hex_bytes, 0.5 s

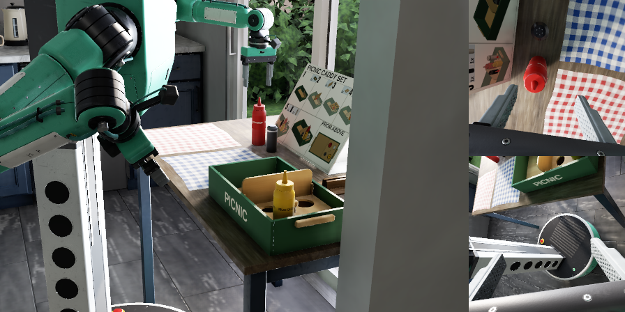R -156 337 962, 18 66 73, 56 54 -63, 110. L 81 404 1899, -2 100 0, -92 -2 -40, 74. Base. Camera 630, 0 33 94, 100 -1 0

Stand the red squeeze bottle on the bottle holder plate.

8017F980280080080000055C76196A800800800542800800800
